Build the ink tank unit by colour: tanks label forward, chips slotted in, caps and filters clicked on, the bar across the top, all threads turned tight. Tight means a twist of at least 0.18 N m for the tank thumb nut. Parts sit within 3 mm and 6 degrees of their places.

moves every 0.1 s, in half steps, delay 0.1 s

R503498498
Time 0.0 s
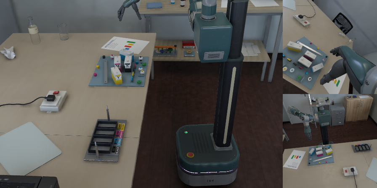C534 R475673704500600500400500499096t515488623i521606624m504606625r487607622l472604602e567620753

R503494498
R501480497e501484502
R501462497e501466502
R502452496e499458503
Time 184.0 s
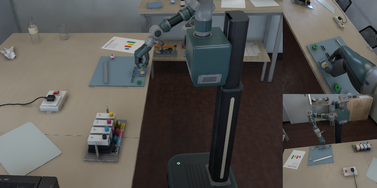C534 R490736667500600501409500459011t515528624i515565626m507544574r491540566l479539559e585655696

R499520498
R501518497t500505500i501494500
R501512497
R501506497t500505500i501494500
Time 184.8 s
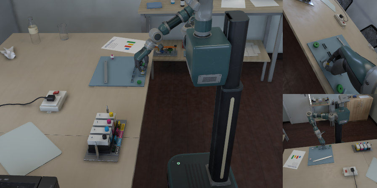C534 R490741667501600501409501459001t515534625i516557626m507544574r491540566l479539559e582656697

Rt501508497i502491496m500500498r499501498l500500499
R499486498t501514495i502486494m500500497r500500497l501500497
R497462495t501515495i502487495m500500497r500500497
R490434483i502486495m500500497r500500497l501500497e513504495
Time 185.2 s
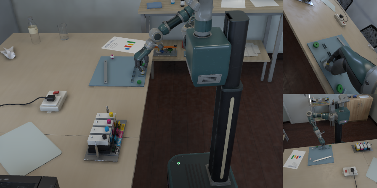C534 R490740667501600501409501459000t515535624i516555625m507544572r490540564l479539558e582656697

R478410462m500500497r500500497e502512499
R460406438m500500497r500500497l500500498
R446422413i502490496m500500497r500500497l500500498
R435444399m500500497l500500498
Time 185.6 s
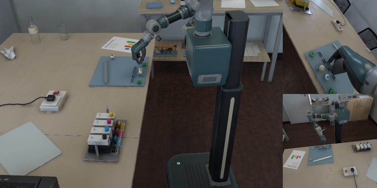C534 R484721658500600502409501459000t515540623i517550624m507544568r490540560l479540555e577658698

R444466410t501500501i500501501m500500507r500500506l500500505
R471486450t500501501
Rl500500505
Rt500504500
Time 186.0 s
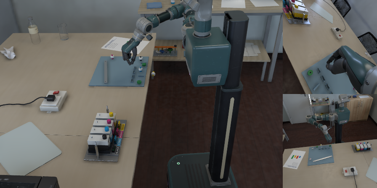C534 R474715643501600502409501459000t515539624i517552625m507544572r491540564l479539558e563661700

R503496498t500497500i499506500
R501490497t500491500i498511500
R501482497t500489500i498512500
R501476497
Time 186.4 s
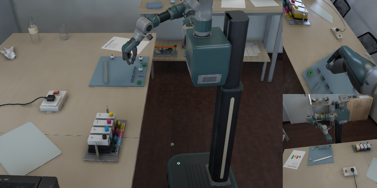C534 R474714643500600501409501459002t515534624i516559625m507544574r490540566l479539559e564661700

R501470497
R501468497
R502472499
R502478499
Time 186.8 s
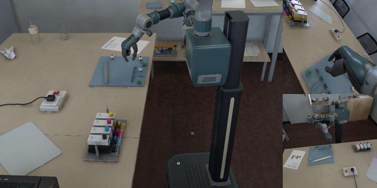C534 R474708643500600501409501459010t515529624i515565625m507544574r490540566l479539559e563661700

R502484499
hold
R501496497
hold
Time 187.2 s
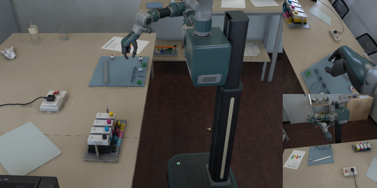C534 R474705643500600501409501459011t515529624i515565625m507544574r490540566l479539559e563661700

hold
hold
hold
R502500496
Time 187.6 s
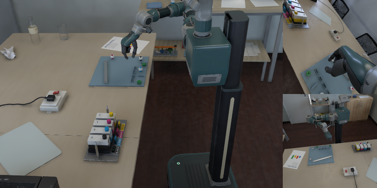C534 R474705643500600501409501459011t515529624i515565625m507544574r490540566l479539559e563661700

R501500495
hold
hold
hold
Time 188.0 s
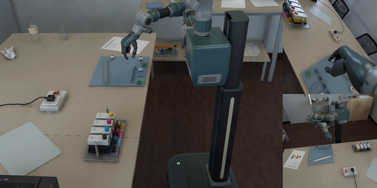C534 R474705643500600501409501459011t515529624i515565625m507544574r490540566l479539559e563661700

hold
hold
hold
hold
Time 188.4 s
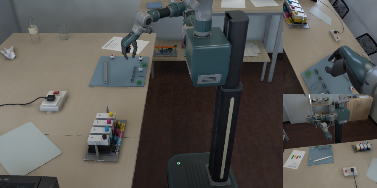C534 R474705643500600501409501459011t515529624i515565625m507544574r490540566l479539559e563661700

hold
hold
hold
hold
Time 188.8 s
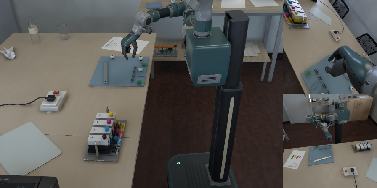C534 R474705643500600501409501459011t515529624i515565625m507544574r490540566l479539559e563661700

B499499500
B494497499
B488495498
B482492497
B476489496
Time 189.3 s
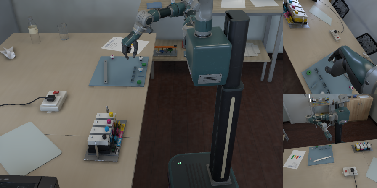C534 R476705644501600501409501460011t515529624i515565625m507544574r490540566l479539559e566661702

B470486495
B464484494
B460482493
B455480492
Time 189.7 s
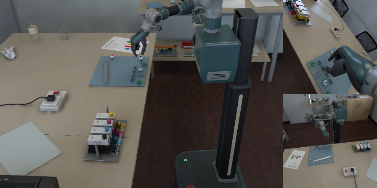C534 R492705653500600501408501461011t515529624i515565625m507544574r490540566l479539559e584661710

B451478492
B447476491
B443474491
B439473490
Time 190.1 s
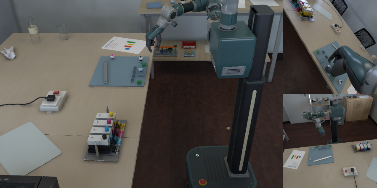C534 R511705663500600501407501463011t515529624i515565625m507544574r490540566l479539559e602661717

B437472489
B435471488
B433470489
B432470489
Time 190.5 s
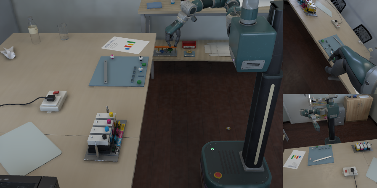C534 R540705678500600501406501466011t515529624i515565625m507544574r490540566l479539559e633661729

B431470488
B431469488
B431469489
B432470489
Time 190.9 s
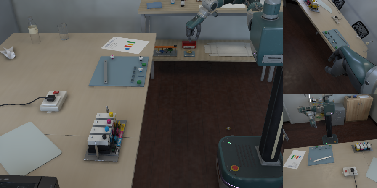C534 R572705692500600501405501469011t515529624i515565625m507544574r490540566l479539559e667661740

B434471488
B436471489
B438472490
B441473490
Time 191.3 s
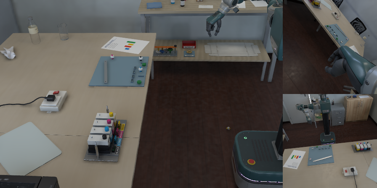C534 R604705706500600501404501473011t515529624i515565625m507544574r490540566l479539559e700661750

B445475490
B449477491
B453479493
B457481493
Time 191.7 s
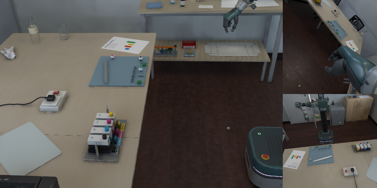C534 R634705717500600501403501475011t515529624i515565625m507544574r490540566l479539559e734661760

B462483494
B468486494
B474488495
B479490496
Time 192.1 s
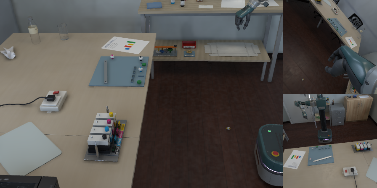C534 R651705723500600501403500477011t515529624i515565625m507544574r490540566l479539559e748661763

B485493498
B491496499
hold
hold
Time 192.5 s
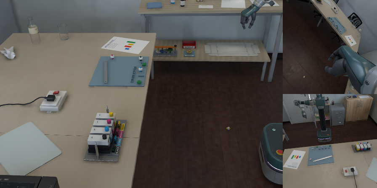C534 R659705726500600501402500478011t515529624i515565625m507544574r490540566l479539559e756661765

hold
R499502498
R502506499e504506500
R503512498e506514499
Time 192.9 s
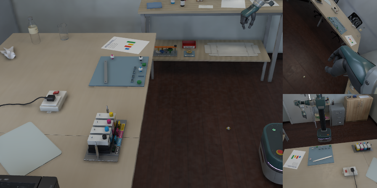C534 R658706726501600501402501478011t515529624i515565625m507544574r490540566l479539559e756661765

R502518499e506520499
R501526497e503526498
R501532497e502532499
R501538497e504540500
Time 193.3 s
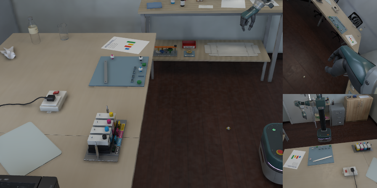C534 R658709726500600501402501478011t515529624i515565625m507544574r490540566l479539559e756665765

R501542497e504542500
R501550497e504540500
R501544497e504536500
R501536497e503532498
